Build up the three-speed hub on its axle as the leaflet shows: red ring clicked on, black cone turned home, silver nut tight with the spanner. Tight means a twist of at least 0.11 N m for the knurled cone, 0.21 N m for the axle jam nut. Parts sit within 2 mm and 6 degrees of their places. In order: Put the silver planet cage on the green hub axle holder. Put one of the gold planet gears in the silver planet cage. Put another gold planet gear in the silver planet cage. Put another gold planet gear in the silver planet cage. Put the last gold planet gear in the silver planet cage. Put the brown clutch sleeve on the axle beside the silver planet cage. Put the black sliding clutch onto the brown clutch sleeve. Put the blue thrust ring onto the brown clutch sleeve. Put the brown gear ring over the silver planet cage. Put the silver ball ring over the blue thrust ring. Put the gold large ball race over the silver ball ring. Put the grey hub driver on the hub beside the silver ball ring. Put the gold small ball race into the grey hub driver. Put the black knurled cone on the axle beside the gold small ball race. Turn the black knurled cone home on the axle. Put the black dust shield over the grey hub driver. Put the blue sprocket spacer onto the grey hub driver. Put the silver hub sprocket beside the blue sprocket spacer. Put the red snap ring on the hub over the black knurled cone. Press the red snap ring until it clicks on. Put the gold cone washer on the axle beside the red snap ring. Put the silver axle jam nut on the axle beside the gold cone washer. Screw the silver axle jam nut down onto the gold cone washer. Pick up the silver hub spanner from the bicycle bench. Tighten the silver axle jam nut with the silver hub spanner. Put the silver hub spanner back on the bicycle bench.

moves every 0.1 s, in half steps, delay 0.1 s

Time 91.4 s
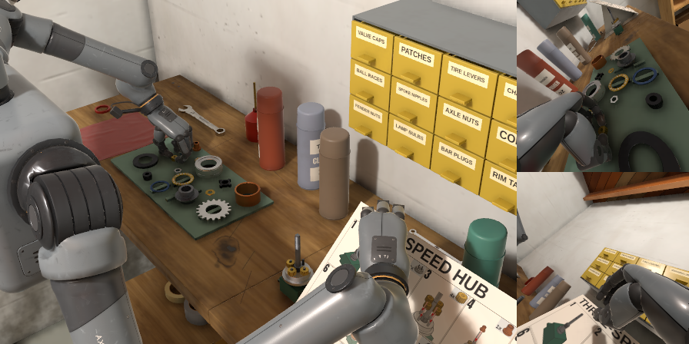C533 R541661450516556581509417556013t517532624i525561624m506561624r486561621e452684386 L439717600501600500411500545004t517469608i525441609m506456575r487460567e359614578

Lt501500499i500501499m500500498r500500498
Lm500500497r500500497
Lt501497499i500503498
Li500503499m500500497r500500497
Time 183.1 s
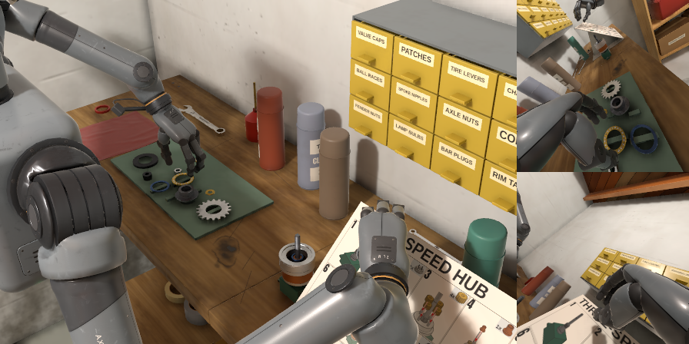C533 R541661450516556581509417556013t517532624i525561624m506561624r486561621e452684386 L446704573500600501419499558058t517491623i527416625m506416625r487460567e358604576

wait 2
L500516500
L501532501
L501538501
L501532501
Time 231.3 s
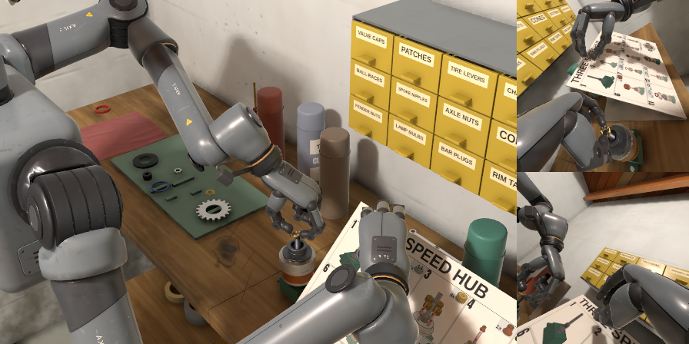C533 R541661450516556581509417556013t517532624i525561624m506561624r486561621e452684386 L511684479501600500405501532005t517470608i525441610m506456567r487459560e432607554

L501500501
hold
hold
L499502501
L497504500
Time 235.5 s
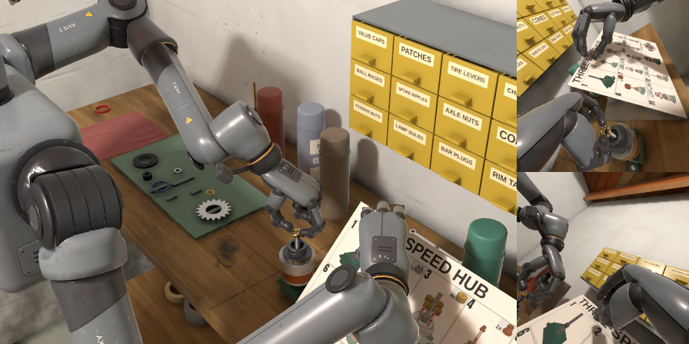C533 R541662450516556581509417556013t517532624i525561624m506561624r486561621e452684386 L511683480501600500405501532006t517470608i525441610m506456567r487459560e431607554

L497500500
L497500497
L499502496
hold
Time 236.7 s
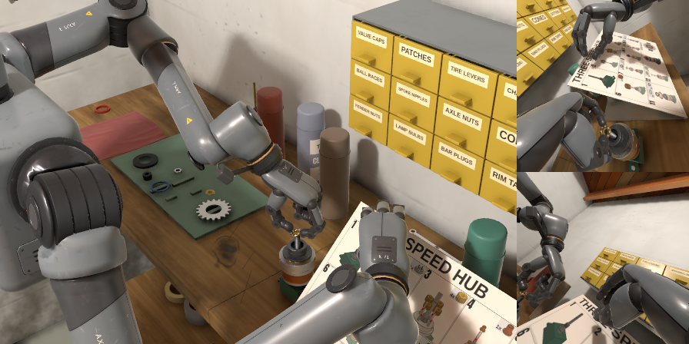C533 R541662450516556581509417556013t517532624i525561624m506561624r486561621e452684386 L511684480501600500405501532006t517470608i525441610m506456567r487459560e432606554

hold
hold
hold
L499498499
L499496499
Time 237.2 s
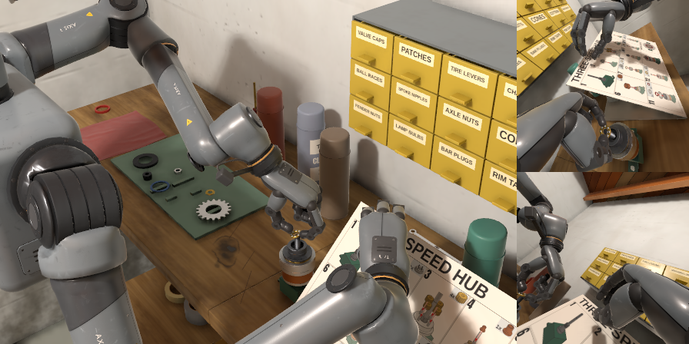C533 R541662450516556581509417556013t517532624i525561624m506561624r486561621e452684386 L511684480501600500405501532006t517470608i525441610m506456567r487459560e432607554

L499496499
L500498497
hold
L499500499
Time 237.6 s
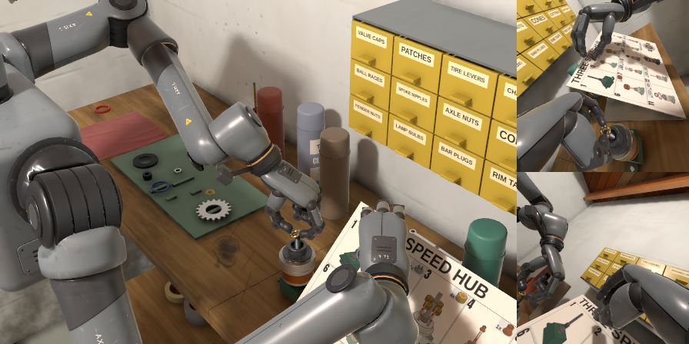C533 R541661450516556581509417556013t517532624i525561624m506561624r486561621e452684386 L511684479501600500405501532006t517470608i525441610m506456567r487459560e432606554

L499500499
hold
L500502500
hold
L500502500
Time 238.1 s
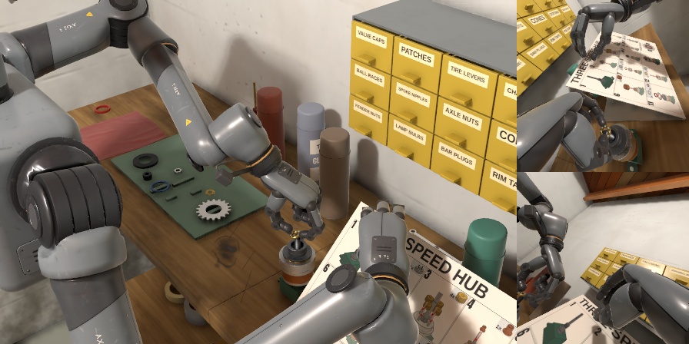C533 R541661450516556581509417556013t517532624i525561624m506561624r486561621e452684386 L511684479501600500405501532006t517470608i525441610m506456567r487459560e432607554

L499502501i500504498
L500504503
L500504503
hold
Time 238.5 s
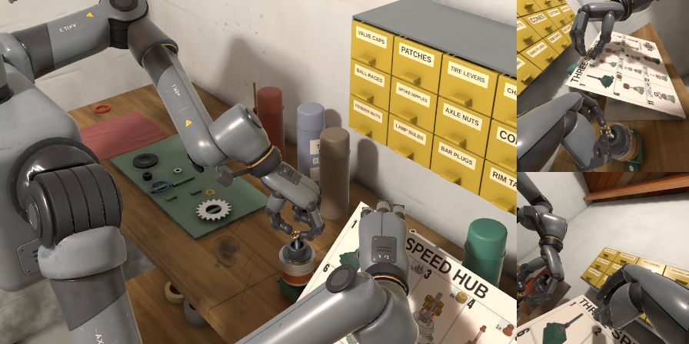C533 R541661450516556581509417556013t517532624i525561624m506561624r486561621e452684386 L511684479501600500405501532005t517470608i525441609m506456567r487459560e432607554

hold
hold
L500506500
L500512500
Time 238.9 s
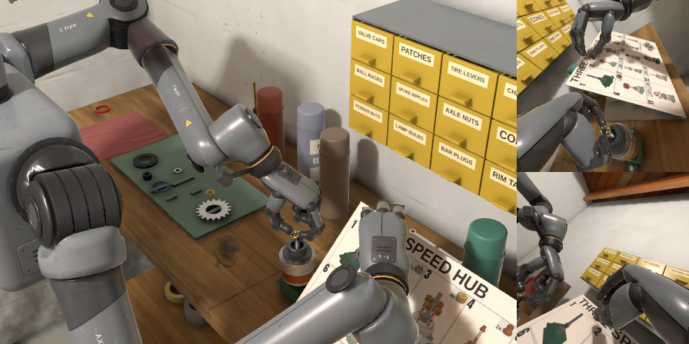C533 R541661450516556581509417556013t517532624i525561624m506561624r486561621e452684386 L511685479501600500405501532005t517470608i525441609m506456567r487459560e432607554

L500514500
L499514499
Li500503499
Lm500500499
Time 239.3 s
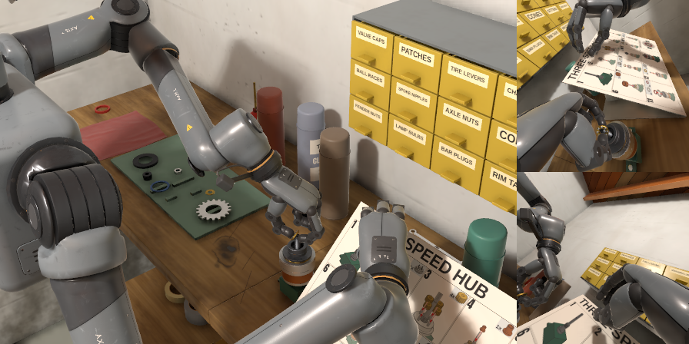C533 R541662450516556581509417556013t517532624i525561624m506561624r486561621e452684386 L511687479501600500405501532003t517469607i525443608m506456567r487459560e432609554

hold
hold
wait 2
Lt500499500i500501500
Lt500499500i500501500
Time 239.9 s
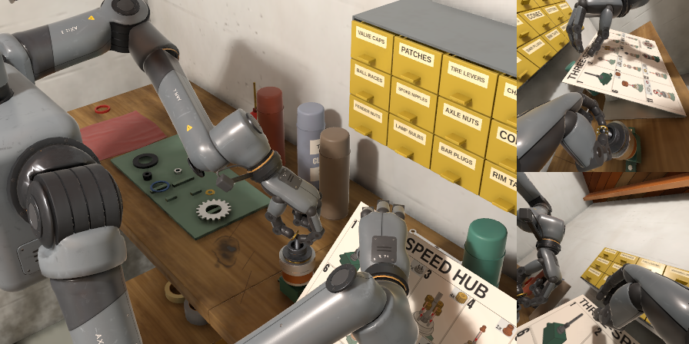C533 R541661450516556581509417556013t517532624i525561624m506561624r486561621e452684386 L511687479501600500405501532002t517468607i525443608m506456567r487459560e432609554

Lt500501500i500499500
Lt500502500i500498500
Lt500503500i500497500
Lt500504500i500497500
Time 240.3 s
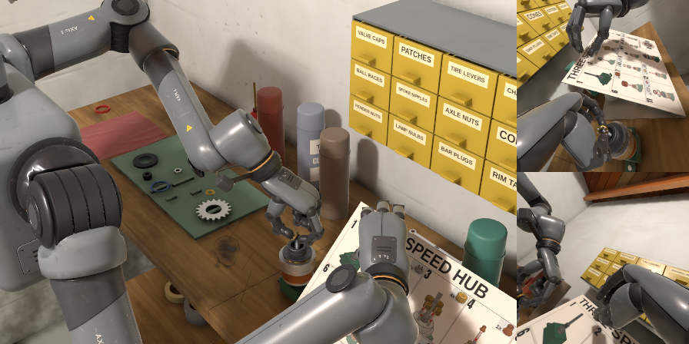C533 R541661450516556581509417556013t517532624i525561624m506561624r486561621e452684386 L511687479501600500405501532004t517469607i525442609m506456567r487459560e432609554

Lt500506501i501492500m500500503r500501503
Lt500503500m500500506r500501505
Lm500500506r500501505
Lm500500505r500500504
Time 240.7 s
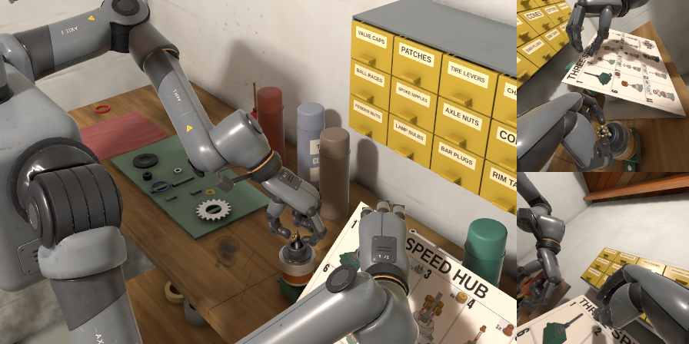C533 R541661450516556581509417556013t517532624i525561624m506561624r486561621e452684386 L511687479501600500405501532013t517475608i526435609m506456569r487460562e432609554

L500490500
L500470500m500500502r500500502
L499456501e494464500
L499448501e494456497
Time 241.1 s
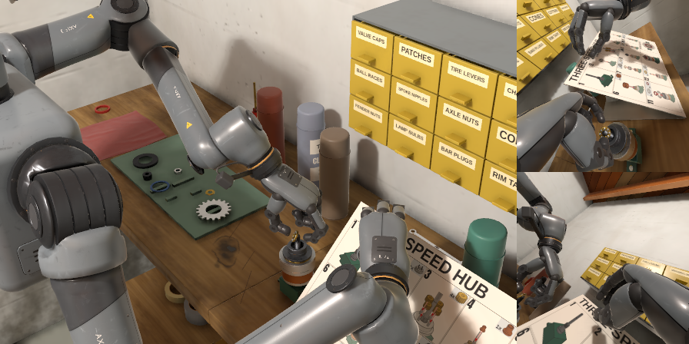C533 R541662450516556581509417556013t517532624i525561624m506561624r486561621e452684386 L511684479501600500405501532013t517474607i526433609m506456574r487460566e432607554

L500452500
L500466500
L500480500
hold
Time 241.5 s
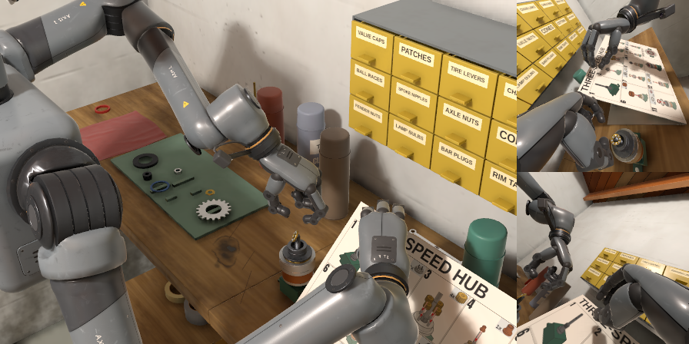C533 R541661450516556581509417555013t517532624i525561624m506561624r486561621e452684386 L511675479501600500405501532013t517474607i526433609m506456575r487460567e430600554

hold
hold
L500502500500516500500t500504500i500496500
L500504500501532501500
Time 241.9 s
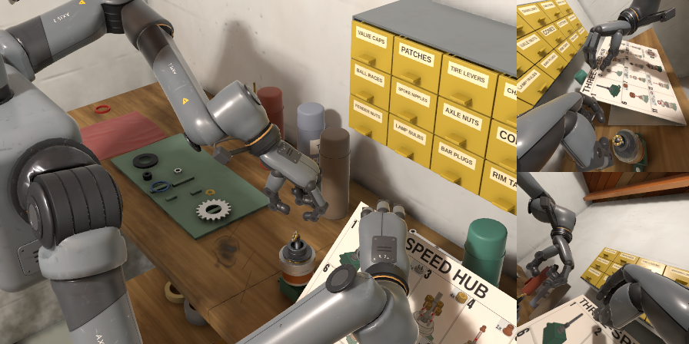C533 R541662450516556581509417556013t517532624i525561624m506561624r486561621e452684386 L511674479501600500405501532013t517474607i526433609m506456575r487460567e430599554

L500504500500536500500
L500504500500536500500
L500504500500536500500
L500504500500536500500
